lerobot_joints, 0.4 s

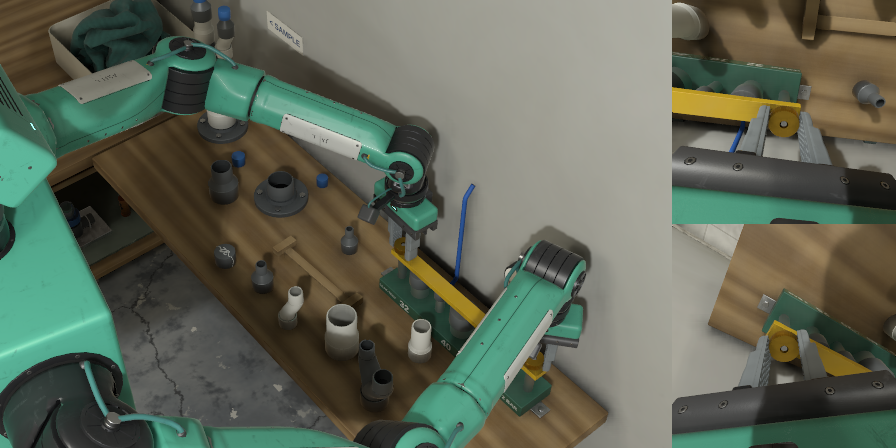R joints 57 8 -45 51 -140 94 156, 753 -134 864, 0 0 -100, -78 63 0, 29. L joints 74 26 -92 70 -101 77 -126, 695 165 864, 0 -1 -100, -15 99 -1, 31. Torso joints 705. Base. Camera 49 -854 2190, 31 61 -73, 89 -46 -1
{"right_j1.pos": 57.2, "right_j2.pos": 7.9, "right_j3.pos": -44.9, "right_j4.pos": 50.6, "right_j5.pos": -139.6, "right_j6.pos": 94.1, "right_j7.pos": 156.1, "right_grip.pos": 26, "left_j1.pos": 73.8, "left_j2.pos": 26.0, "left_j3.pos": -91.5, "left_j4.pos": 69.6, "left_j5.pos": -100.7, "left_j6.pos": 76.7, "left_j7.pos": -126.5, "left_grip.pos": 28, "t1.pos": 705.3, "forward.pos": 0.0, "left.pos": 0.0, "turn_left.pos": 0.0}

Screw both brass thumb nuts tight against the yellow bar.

{"right_j1.pos": 58.3, "right_j2.pos": 8.9, "right_j3.pos": -48.1, "right_j4.pos": 50.4, "right_j5.pos": -136.1, "right_j6.pos": 92.8, "right_j7.pos": 140.0, "right_grip.pos": 44, "left_j1.pos": 73.3, "left_j2.pos": 26.1, "left_j3.pos": -90.6, "left_j4.pos": 69.9, "left_j5.pos": -101.5, "left_j6.pos": 77.1, "left_j7.pos": -108.6, "left_grip.pos": 44, "t1.pos": 705.3, "forward.pos": 0.1, "left.pos": -0.1, "turn_left.pos": 0.0}
